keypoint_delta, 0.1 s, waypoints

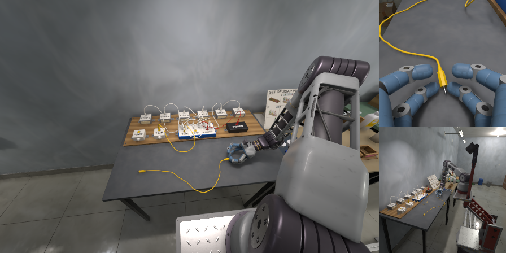R 238 663 411, -83 56 -9, -10 0 99, 22, tips 18 -19 131, 18 19 130, -18 14 146, -18 -14 146. Base. Head -6 45. Camera 692, 0 70 71, 100 0 0

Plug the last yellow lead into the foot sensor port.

R500499500500501505501501496t500500500i500500500m500499500r500500500 B500500500 E496499
